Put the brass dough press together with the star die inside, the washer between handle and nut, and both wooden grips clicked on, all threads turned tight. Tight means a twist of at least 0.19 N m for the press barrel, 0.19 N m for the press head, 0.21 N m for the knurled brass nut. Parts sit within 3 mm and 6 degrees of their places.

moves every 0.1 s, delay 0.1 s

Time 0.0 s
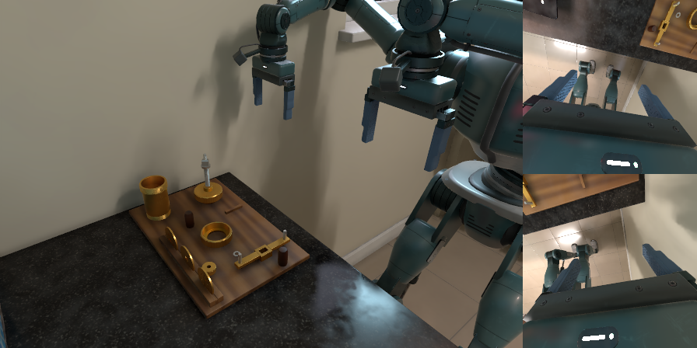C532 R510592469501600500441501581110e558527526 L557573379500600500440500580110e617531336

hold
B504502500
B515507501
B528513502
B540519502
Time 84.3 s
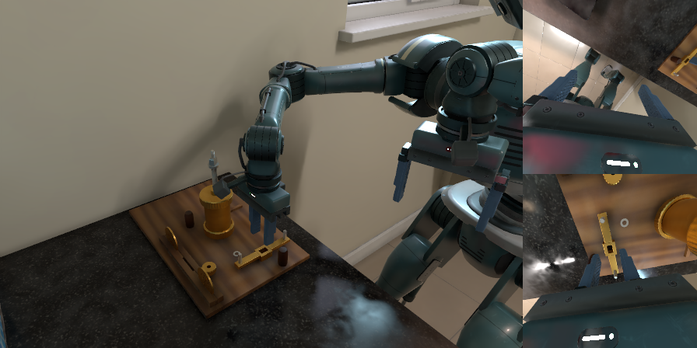C532 R503634395500600500440500580034e518574468 L569588359500600499420500560110e606533294

R500521500
R500520500
R500517500
R500511500e500501498
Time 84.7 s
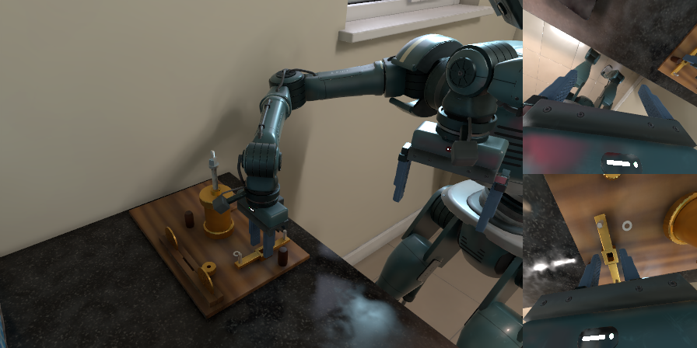C532 R503643394501600500440501580034e519578467 L569588359500600499420500560110e606533294

R500507500500500500466
R500503500500501500500
hold
R500500500
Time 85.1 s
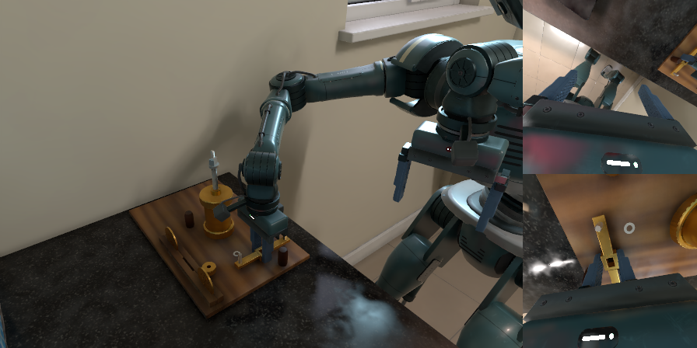C532 R503645395501600500441500581026e519578467 L569588359500600499420500560110e606533294

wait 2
R500497500
R500492500500499500500
R499484499500498500500
R498475497500497500500
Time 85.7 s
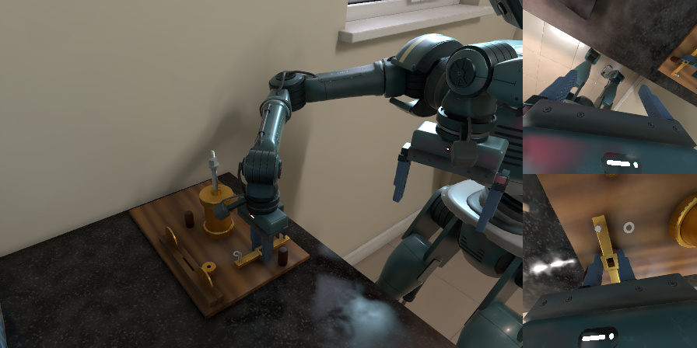C532 R503643395501600500440500580025e519576467 L569588359500600499420500560110e606533294

R494463492500494501500
R491453489501490500500
R489448488501488500500
R488448489500488500500
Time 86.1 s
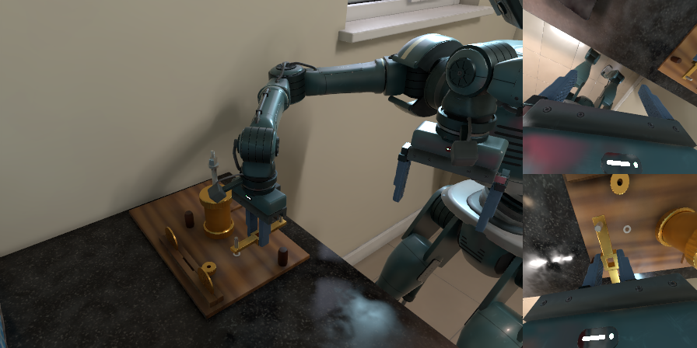C532 R500629392500600500433500574025e518571464 L569588359500600499420500560110e606533294

R486451496500488500500e500475491
R485454504500488500500e501475497
R483459514500487500500e501480504
R480463523500487500500e502484512
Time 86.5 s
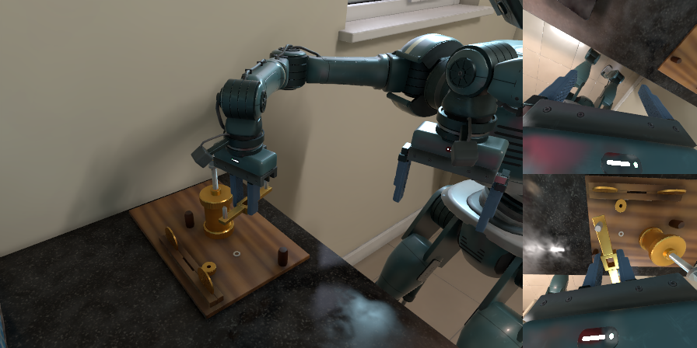C532 R493605390500600500419500558025e518558461 L569588359500600499420500560110e606533294

R478467533500488500500e502486518
R477471540501488500500e503488521
R476472542501488500500e504489521
R477475541500488500500e505490521
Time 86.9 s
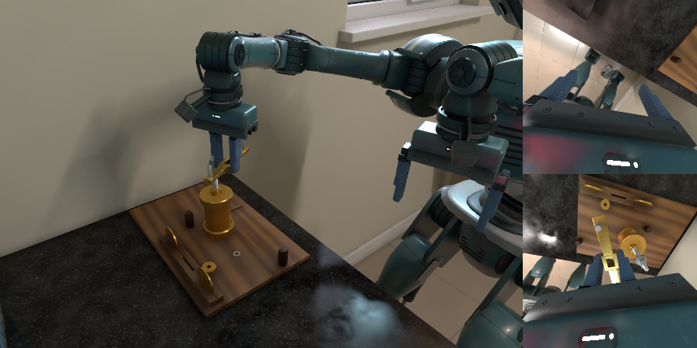C532 R484593403500600500410500544025e519554467 L569588359500600499420500560110e606533294

R484491529500491500500
R491507516501495500500
R496509506
hold
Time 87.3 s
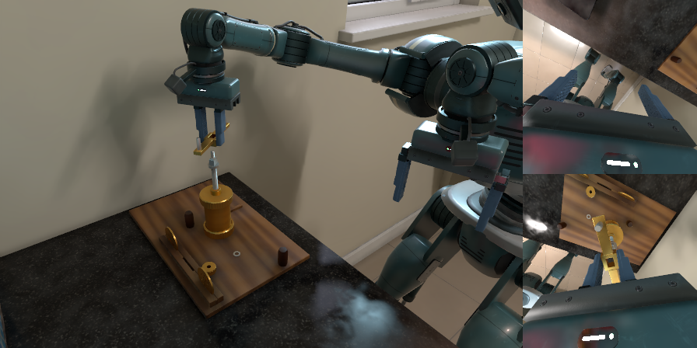C532 R477588416500600500405500532025e520552474 L569588360500600499420500560110e606533294

hold
hold
hold
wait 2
R500503499
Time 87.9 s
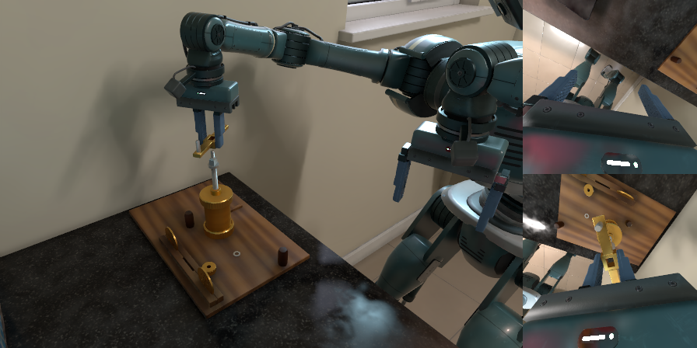C532 R477589416500600500405500531025e520553474 L569588359500600499420500560110e606533294

R500507499
R500511499500499500500
R500514499
R500516500
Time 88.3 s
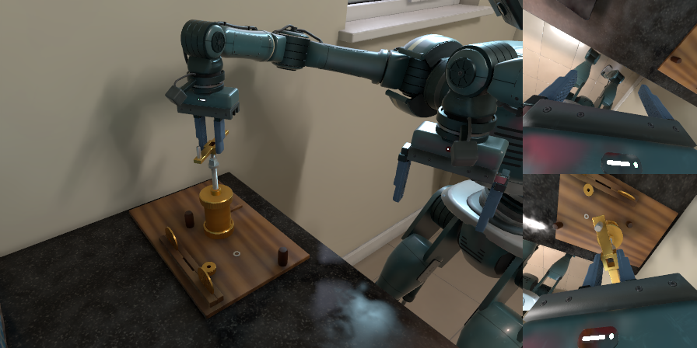C532 R477594416500600500405500531025e520555475 L569588359500600499420500560110e606533294

R500516500
R500512500
R500509500
hold
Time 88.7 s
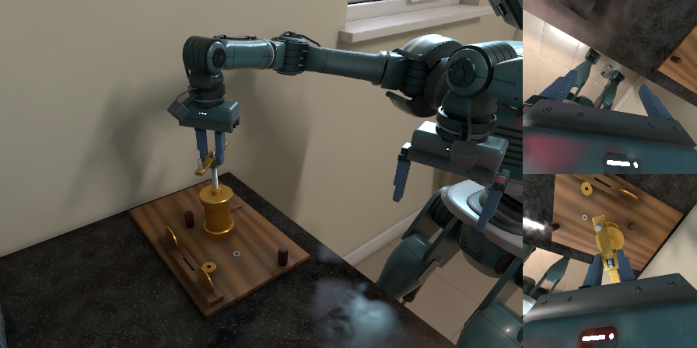C532 R477599416500600500405500531025e519557476 L569588359500600499420500560110e606533294

hold
hold
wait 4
R500499500500500500514
R500499500500501500500
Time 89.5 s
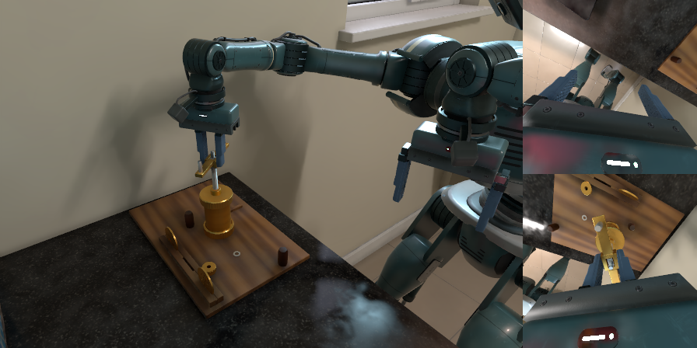C532 R477600416500600500405500531026e519558476 L569588359500600499420500560110e606533294

hold
R500500500500499500500
R500496500
R501490500
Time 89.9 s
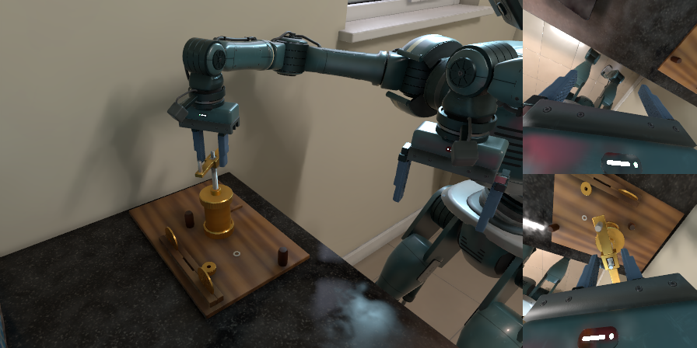C532 R477600416500600500405500530039e519558476 L569588359500600499420500560110e606533294

R501480500
R501470500
R501459500e502477492
R501454499500500500490e505468491
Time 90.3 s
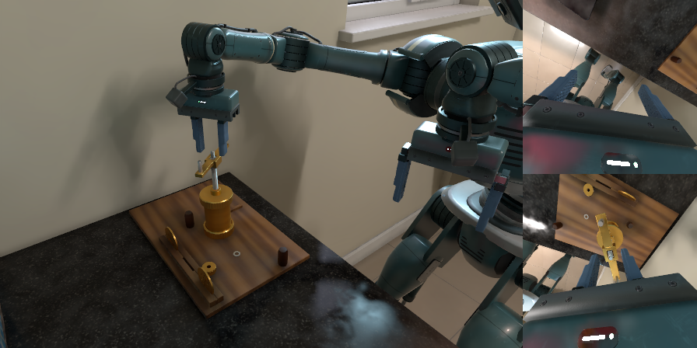C532 R477589416500600500405500530039e520551473 L569588359500600499420500560110e606533294

R504463495500499500500e505470490
R507481489e504480491
R510506482500497500500e500496493
R514527476500496500500e497509495
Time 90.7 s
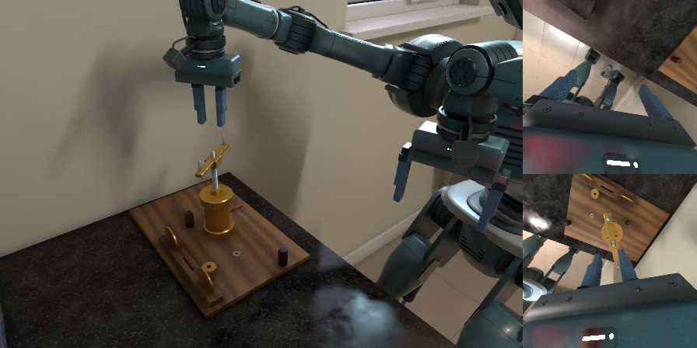C532 R479576412500600500404500529029e521543470 L569588359500600499420500560110e606533294

R517540473500496500500e495516495
R517544471500495500500e495517491
R517545470500495500500
R518545470500495500500
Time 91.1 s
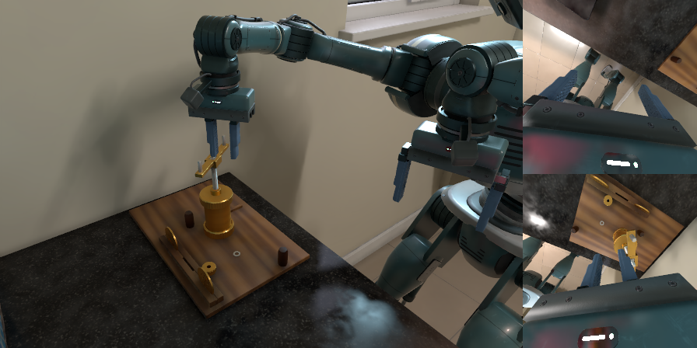C532 R486591402500600500403500523029e520548467 L569588359500600499420500560110e606533294

R517545472499496500500
R515544475499496500500
R511542482500495500500
R505540491500495500500
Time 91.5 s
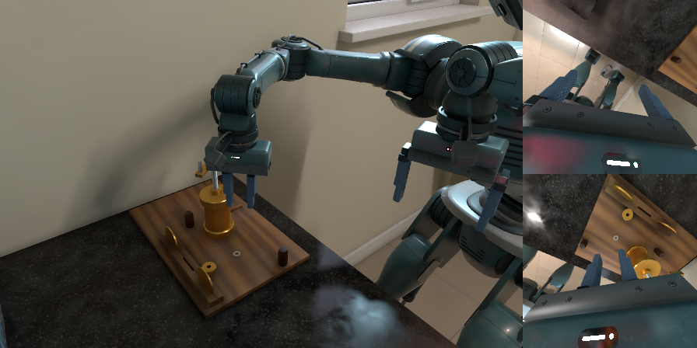C532 R493611390500600500401500516029e518557461 L569588359500600499420500560110e606533294

R498539503500496500500
R492536513500496500500
R489531518500497500500
R489526518499497500500
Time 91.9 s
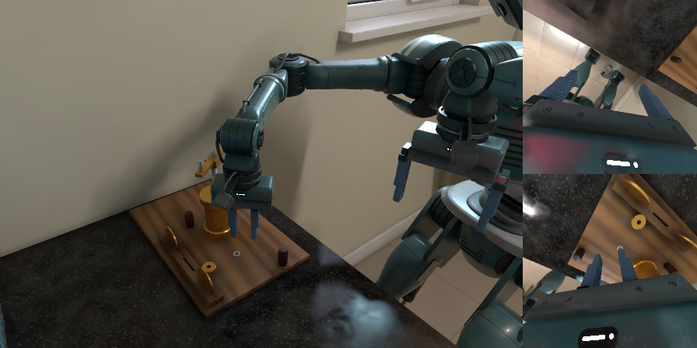C532 R493628390500600501400500510029e517566460 L569588359500600499420500560110e606533294

R491518514
R495511508500499500500
R498505503
hold
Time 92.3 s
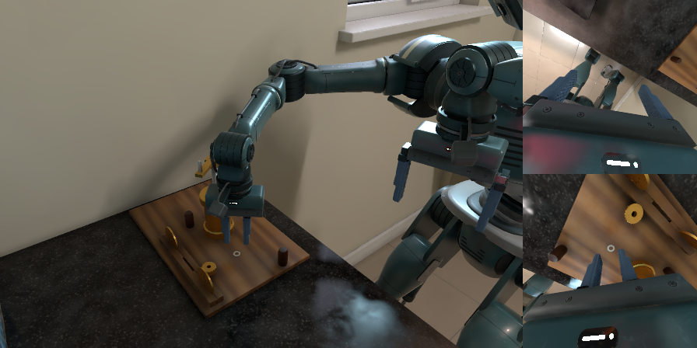C532 R490637396500600500400500507029e518570465 L569588359500600499420500560110e606533294

hold
hold
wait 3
R500506500
R499513500500500501500
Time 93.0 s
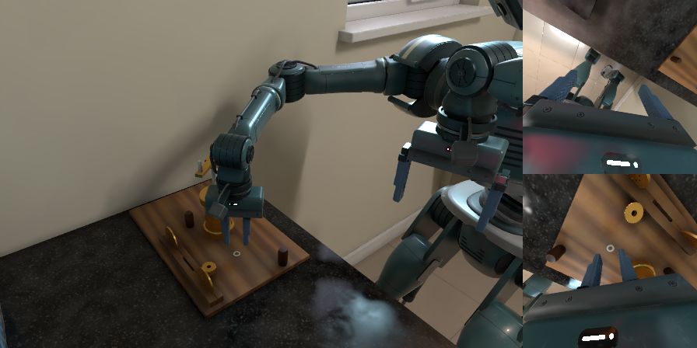C532 R489637396500600500400500507029e518570465 L569588359500600499420500560110e606533294

R499518501
R499518500
R500515500
R500510500500500500470
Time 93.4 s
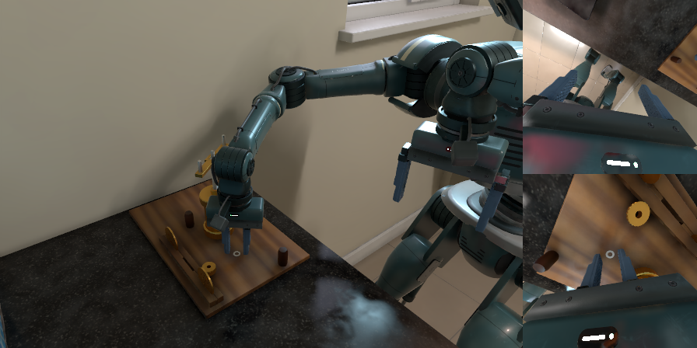C532 R489645396500600500400500507029e518575464 L569588359500600499420500560110e606533294

hold
R499502500500501500500
hold
R500502500500499500500
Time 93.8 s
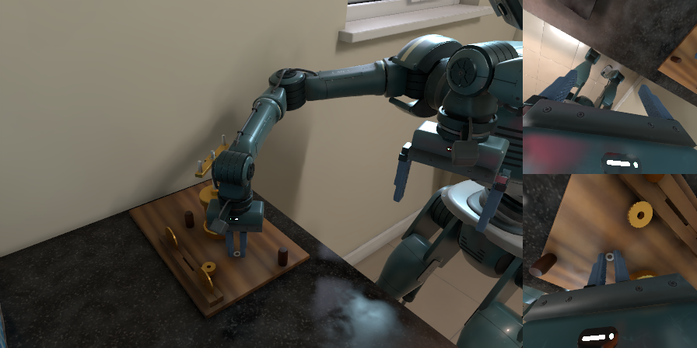C532 R489646396500600500400500507013e518575464 L569588359500600499420500560110e606533294

hold
hold
R500500501
R500497501e499495499
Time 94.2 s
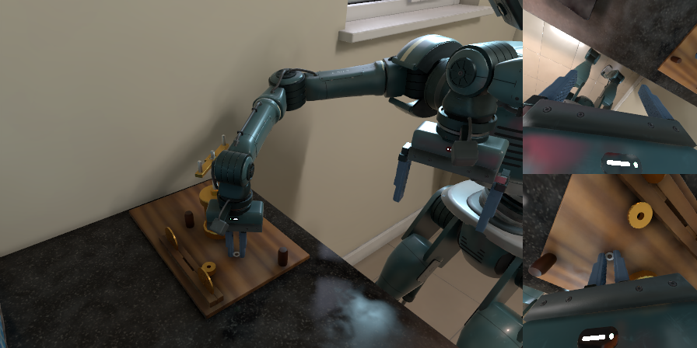C532 R489646396500600500400500506014e518575464 L569588359500600499420500560110e606533294

R501491499
R503483497500501500500
R505471493500503500500
R507460488500504500500
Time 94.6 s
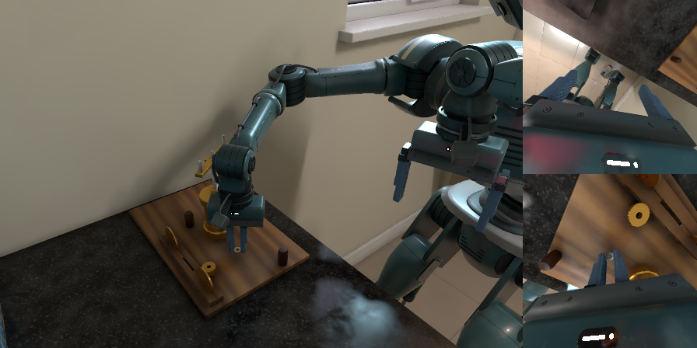C532 R490639395500600500400500508014e518571464 L569588359500600499420500560110e606533294

R509453485500504500500
R510451484500504500500e500475490
R509451487500505500500e500474489
R506453492500505500500e501477492
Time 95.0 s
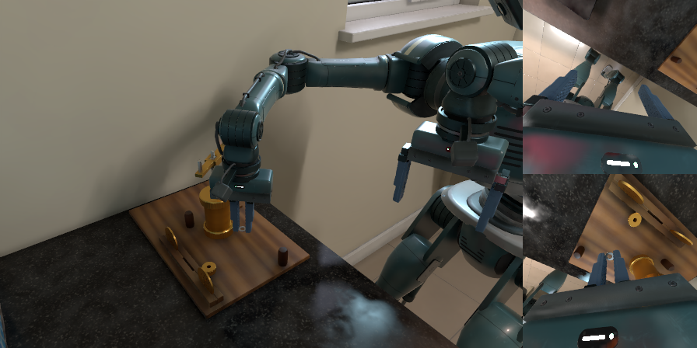C532 R494618389499600500401499515014e518561460 L569588359500600499420500560110e606533294

R500457500500505499500e502480498
R495462509500505499500
R488466520500505500500
R483470529500505500500
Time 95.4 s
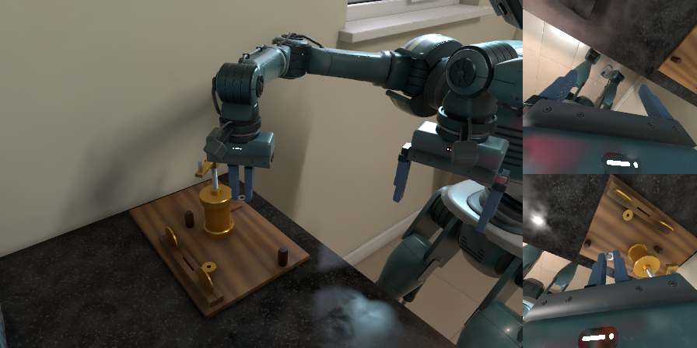C532 R492600392500600500402500522014e518553462 L569588359500600499420500560110e606533294

R479473536500505500500
R477475540500504500500
R476476541500504500500e505490522
R477478539500505500500e505489518
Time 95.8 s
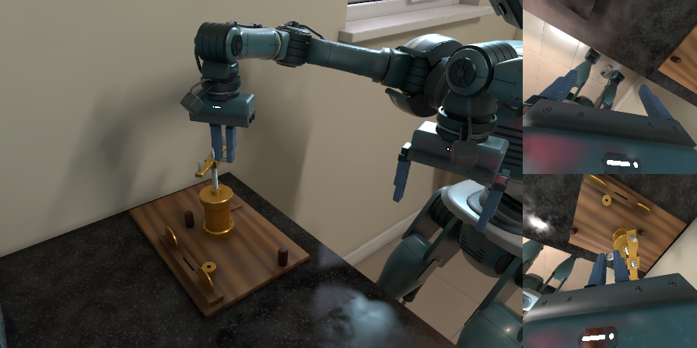C532 R482589409500600499404500529014e520549472 L569588359500600499420500560110e606533294

R484493527
R491509514501501500500
R496511505501501500500
hold
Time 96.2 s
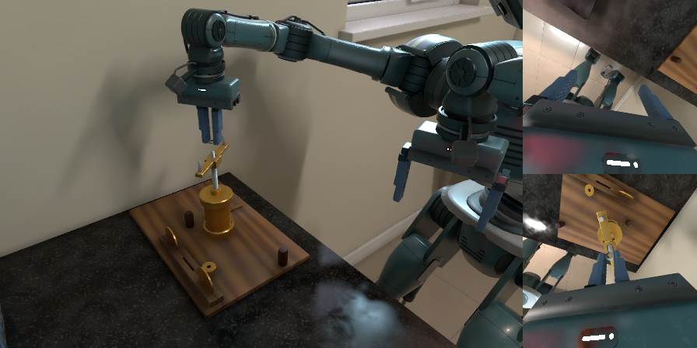C532 R477589417500600500405500532014e521549475 L569588359500600499420500560110e606533294

hold
hold
R500500500
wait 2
R500502500
R500504501
R501508501
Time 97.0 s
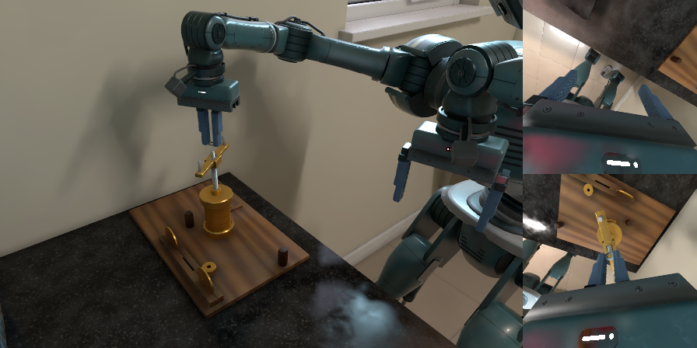C532 R477589417500600500405500532014e521550476 L569588359500600499420500560110e606533294

R501510501
R500512501
R499514500
R500512500
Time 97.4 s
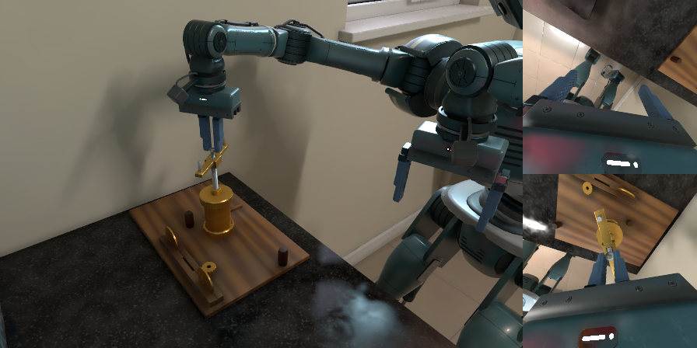C532 R477594417500600500405500532014e520552477 L569588359500600499420500560110e606533294

R500507500
R500503500
hold
hold
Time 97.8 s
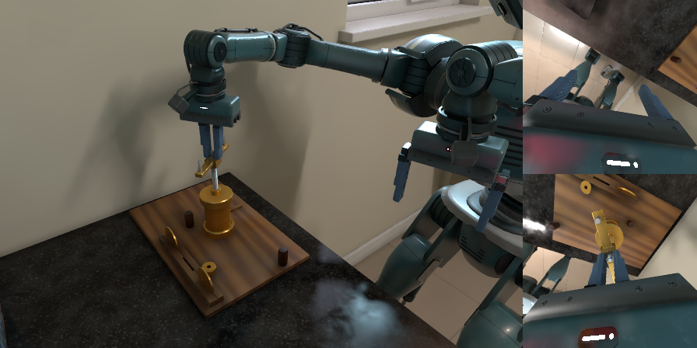C532 R477597417500600500405500532014e520553477 L569588359500600499420500560110e606533294

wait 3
R500501500
hold
hold
R500501500500500500510
R500501500500501500500
hold
R501501500500499500500
